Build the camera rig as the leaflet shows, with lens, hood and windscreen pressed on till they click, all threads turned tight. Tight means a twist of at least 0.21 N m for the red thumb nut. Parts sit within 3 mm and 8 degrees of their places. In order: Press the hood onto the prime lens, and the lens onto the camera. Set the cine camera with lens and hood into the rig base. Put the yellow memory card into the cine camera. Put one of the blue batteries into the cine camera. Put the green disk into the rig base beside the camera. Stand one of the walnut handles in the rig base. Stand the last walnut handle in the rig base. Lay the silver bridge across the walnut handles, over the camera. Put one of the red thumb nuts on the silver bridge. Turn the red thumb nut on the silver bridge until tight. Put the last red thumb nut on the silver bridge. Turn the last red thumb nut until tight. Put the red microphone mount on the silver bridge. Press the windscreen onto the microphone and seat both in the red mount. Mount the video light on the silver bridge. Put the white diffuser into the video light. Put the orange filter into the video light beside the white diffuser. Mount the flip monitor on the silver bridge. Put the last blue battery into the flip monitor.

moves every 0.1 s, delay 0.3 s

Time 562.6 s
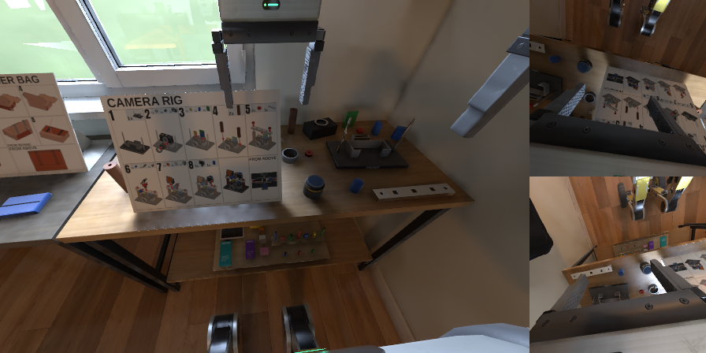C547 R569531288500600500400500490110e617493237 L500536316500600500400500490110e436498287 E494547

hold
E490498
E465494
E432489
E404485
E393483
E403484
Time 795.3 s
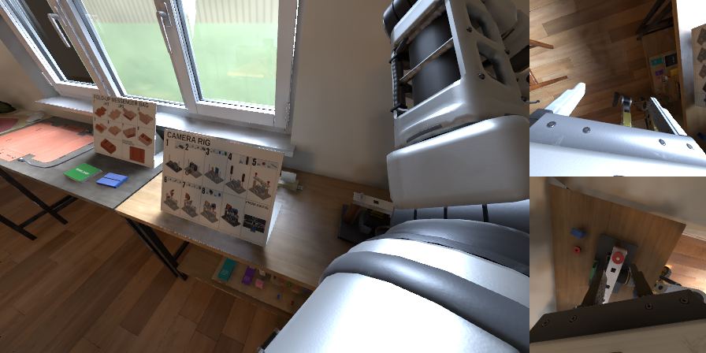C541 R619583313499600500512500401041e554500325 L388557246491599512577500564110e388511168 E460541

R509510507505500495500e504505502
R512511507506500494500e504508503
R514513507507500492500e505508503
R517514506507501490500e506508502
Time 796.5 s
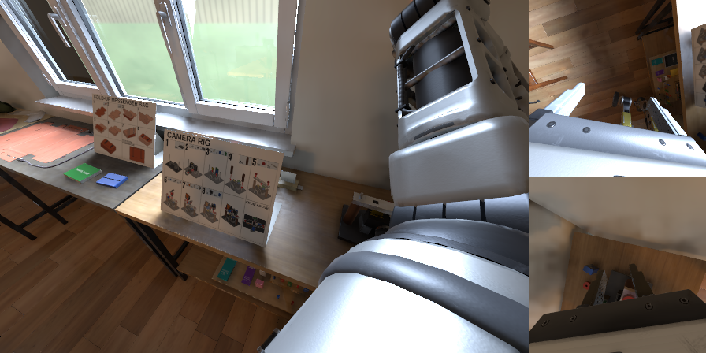C541 R636596316537592509509506401041e558504326 L388557246491599512577500564110e388511168 E460541

R510490487490506483500e498495497
R502492493490505486500e500492495
R487503510494502494500e507485489
R470515530499497505500e513480483
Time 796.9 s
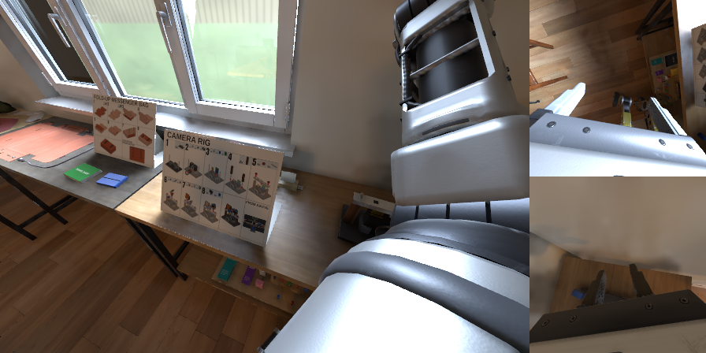C541 R643594310559580491499490400041e558502325 L388557246491599512577500564110e388511168 E460541

R458520538501495513500e517480480
R453517539501494516500e519482479
R450511537501494517500e519484479
R448506534500493518500e519486479
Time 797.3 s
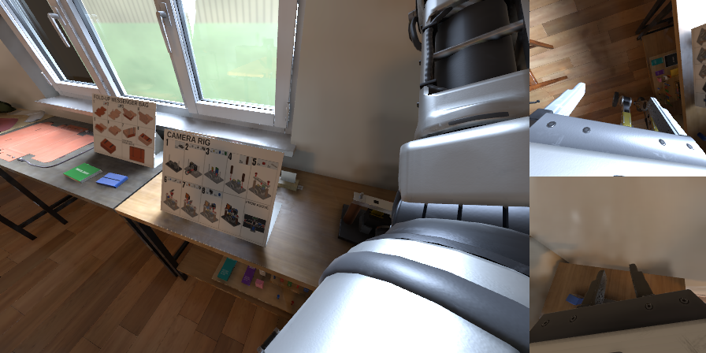C541 R637595315565574483496482402041e560495321 L388557246491599512577500564110e388511168 E460541

R448500531500492518500e519489479
R449495528501491518500e518491479
R451491525501491518500e516493481
R454488522501491517500e515495483
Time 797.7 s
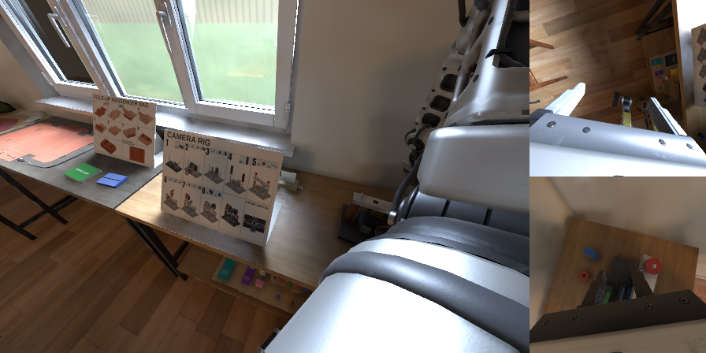C541 R615601331545589489509483402041e568488312 L388557246491599512577500564110e388511168 E460541

R459487519502491516500e514497484
R464486515502492514500e512498486
R470486512502493511500e510499489
R476488509501494509500e508499491
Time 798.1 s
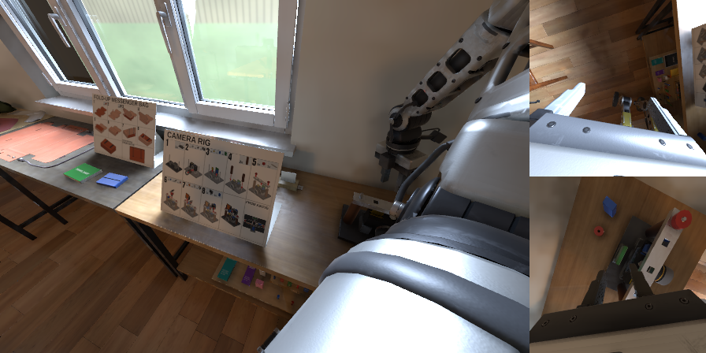C541 R596598341524597494524488404041e575485303 L388557246491599512577500564110e388511168 E460541

R483491506501495507500e506500494
R490494503501497504500
R496498501
R499500500500500501500
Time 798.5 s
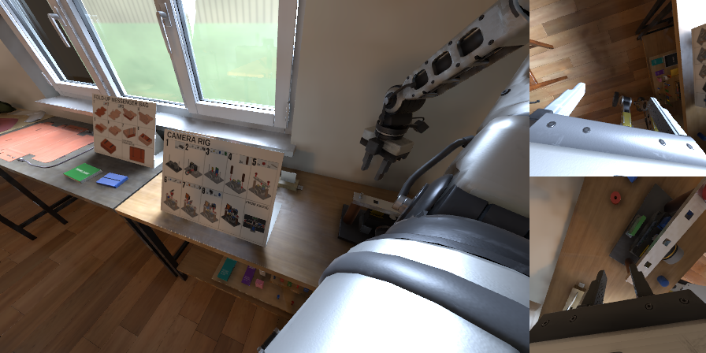C541 R579591348504600499538498408041e579484298 L388557246491599512577500564110e388511168 E460541

hold
hold
R508507501
R517516503
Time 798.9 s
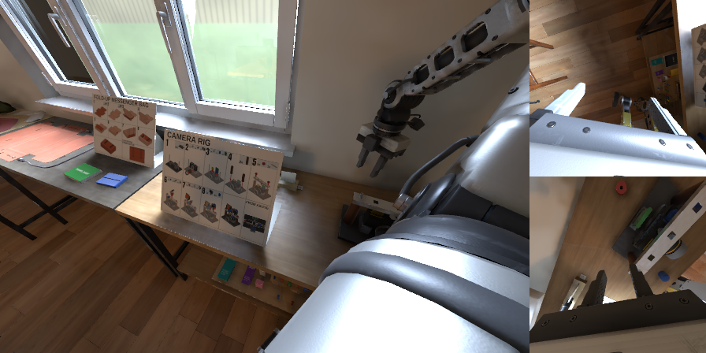C541 R577589349500600500541500409041e580484297 L388557246491599512577500564110e388511168 E460541

R528526505
R536533506500500500504
R539536507
R540536507
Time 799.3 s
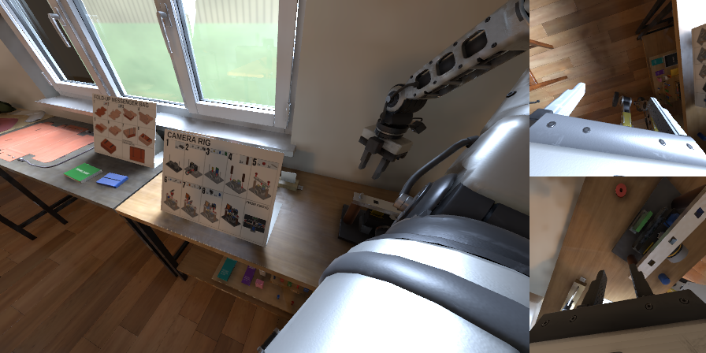C541 R580593349500600500541500409041e582487299 L388557246491599512577500564110e388511168 E460541

R540537506
R540537506
R540536507
R538534507
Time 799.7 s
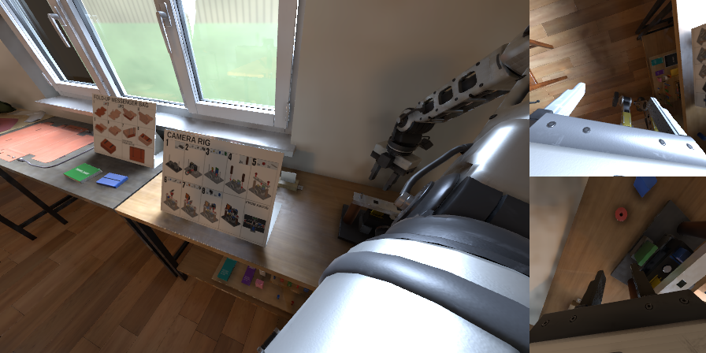C541 R597608352499600499541500409045e591501304 L388557246491599512577500564110e388511168 E460541

R530527505
R521519503
R511509502501500499500
hold
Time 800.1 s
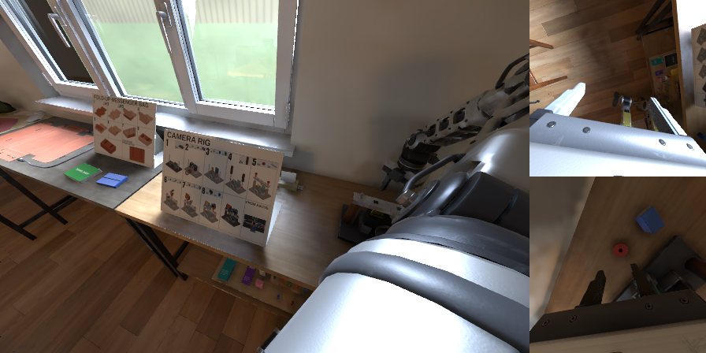C541 R612622355499600499541500409045e596519307 L388557246491599512577500564110e388511168 E460541

hold
hold
R500500500
hold
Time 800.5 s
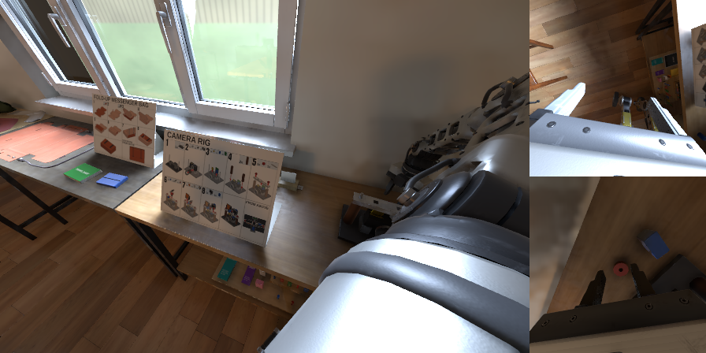C541 R620629356500600500541500409045e597525308 L388557246491599512577500564110e388511168 E460541

hold
R498508497
R496516494
R497519495
R499516498
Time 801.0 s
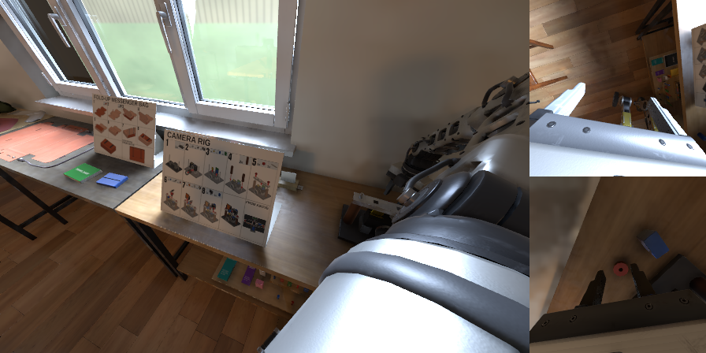C541 R620630356500600500541500409045e597525308 L388557246491599512577500564110e388511168 E460541

R499510499
hold
hold
R500499500499500500479
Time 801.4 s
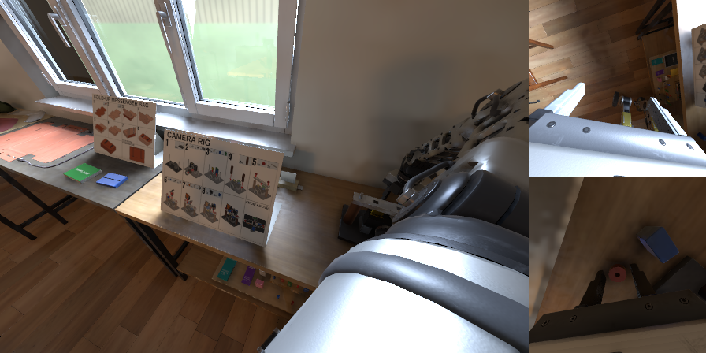C541 R619637354500600500541500409045e597529309 L388557246491599512577500564110e388511168 E460541

hold
hold
hold
hold
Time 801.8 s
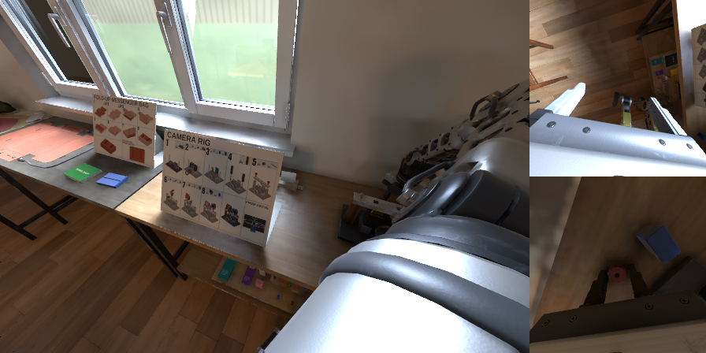C541 R619637354500600499541499409027e597530309 L388557246491599512577500564110e388511168 E460541

hold
R500488501
R500473501501498500500
R500456500500493500500
R500444499500485500500
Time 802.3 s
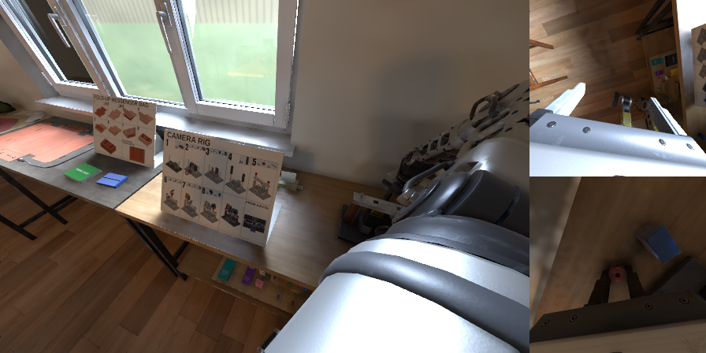C541 R619637354500600499541499409027e597530309 L388557246491599512577500564110e388511168 E460541

R500440500500474500500
R500442500499465501500
R500446500499461501500
R500450500500461500500e504480477
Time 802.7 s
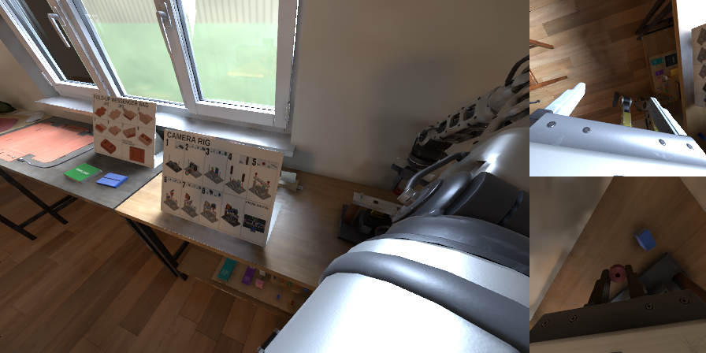C541 R619616354501600500556500417027e597515306 L388557246491599512577500564110e388511168 E460541

R500453500500461500500e504485478
R500455500500460500500
R500457501500460500500
R499458500500460501500
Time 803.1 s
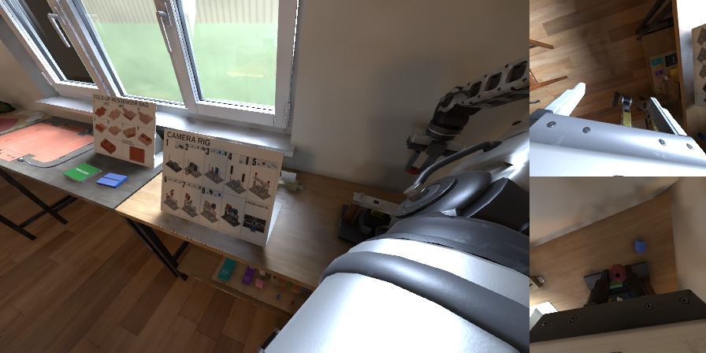C541 R619592354500600500592500462027e597502296 L388557246491599511577500564110e388511168 E460541

R498460499500460501500
R497461499500461500500
R493462498499461500500
R489463497500460500500
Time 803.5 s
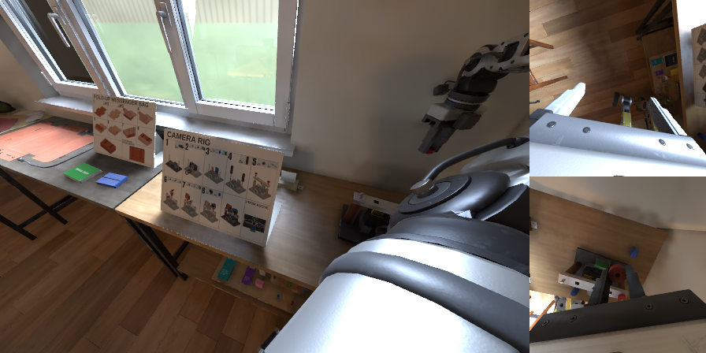C541 R618573354500600500598500522027e598498289 L388557246491599512577500564110e388511168 E460541

R485466495500460500500
R481469493500460500500
R475475492500460500500
R470481490500461500500
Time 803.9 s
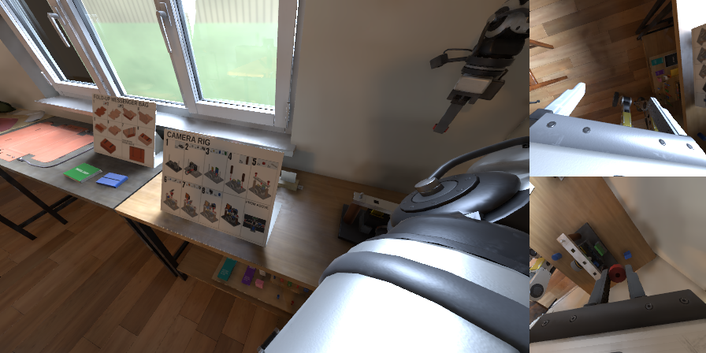C541 R615556353500600500568500574027e599495283 L388557246491599512577500564110e388511168 E460541

R466489488500461501500
R464495488499460501500
R463498488499460500500
R463499487500461500500
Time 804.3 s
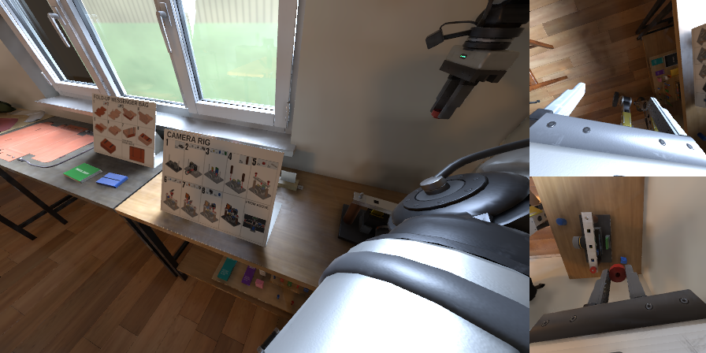C541 R603546349500600500513499599027e599492277 L388557246491599512577500564110e388511168 E460541

R462500486500461501500
R462502487500461501500e505506498
R467511489500461500500e506509501
R474522491500461500500e508515504
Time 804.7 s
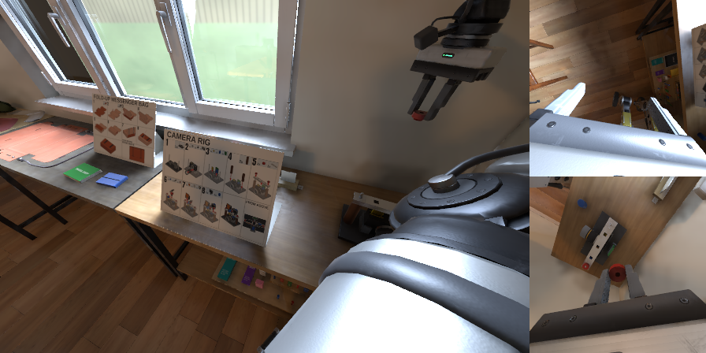C541 R586545343500600500454500589027e601494273 L388557246491599512577500564110e388511168 E460541

R484536494499460501500e510520506
R492546497499460501500
R497553499500461500500
R499556500501463500500
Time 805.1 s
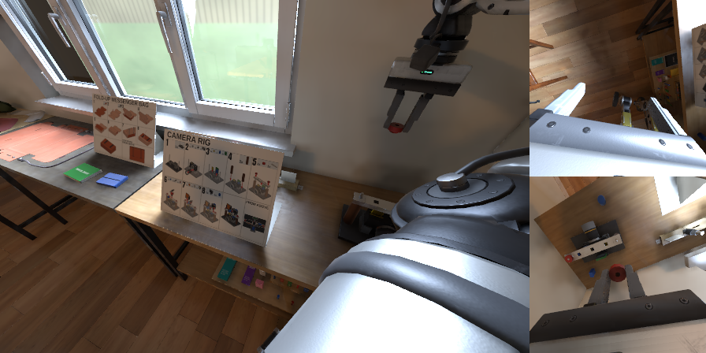C541 R574550339500600501415500553027e604499273 L389557246491599512577500564110e388511169 E460541

R499559500500470500500
R500558500500480500500
R500548500501490500500
R500533499
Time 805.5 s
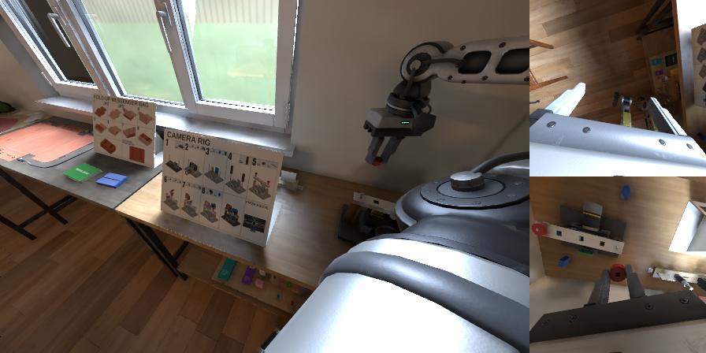C541 R572573338500600500400500496027e608508276 L388557246491599512577500564110e388511168 E460541

R500517499500500500500
hold
hold
hold
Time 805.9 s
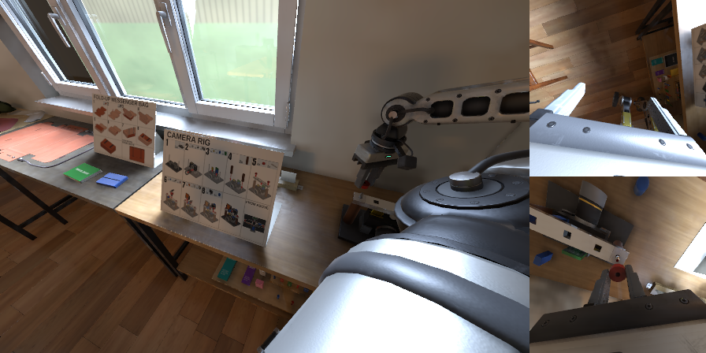C541 R572594338499600500403500477027e608512281 L388557246491599512577500564110e388511168 E460541

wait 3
R500501495
R500503491500500499500
R500504493
R500505497
